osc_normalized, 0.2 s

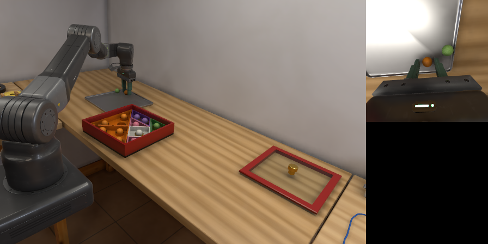R 690 446 24, 4 3 -100, 0 100 3, 38. Base. Camera -121 -704 538, 67 59 -44, 69 -72 9

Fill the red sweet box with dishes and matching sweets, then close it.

[0.000, 0.000, 0.000, 0.006, -0.001, 0.000, 0.57, 0.000, 0.000, 0.000]
